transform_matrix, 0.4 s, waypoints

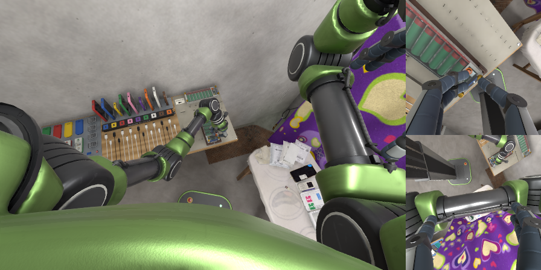R 271 -207 1622, 0 0 -100, 100 0 0, 126, tips 0 -75 146, 12 74 147, -12 74 147. L 507 -6 924, 0 1 -100, -43 -90 -1, 15, tips 0 17 145, 12 -16 147, -12 -15 147. Base. Head 10 66. Camera 95 9 1814, 40 7 -91, 17 -99 0
right matrix: 0.000 1.000 -0.002 0.271 1.000 0.000 0.001 -0.207 0.001 -0.002 -1.000 1.622; gripper: 0.126; thumb: 0.000 -0.075 0.146; index: 0.012 0.074 0.147; middle: -0.012 0.074 0.147
left matrix: 0.905 -0.426 -0.003 0.507 -0.426 -0.905 0.009 -0.006 -0.007 -0.007 -1.000 0.924; gripper: 0.015; thumb: 0.000 0.017 0.145; index: 0.012 -0.016 0.147; middle: -0.012 -0.015 0.147
base: 0.000 0.000 0.000
head: 0.170 1.149

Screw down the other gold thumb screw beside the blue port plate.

right matrix: 0.000 1.000 -0.002 0.271 1.000 0.000 0.000 -0.207 0.000 -0.002 -1.000 1.622
left matrix: 0.828 0.561 -0.001 0.501 0.561 -0.828 -0.001 -0.016 -0.001 0.000 -1.000 0.924; thumb: 0.000 0.017 0.146; middle: -0.012 -0.016 0.147
head: 0.168 1.147
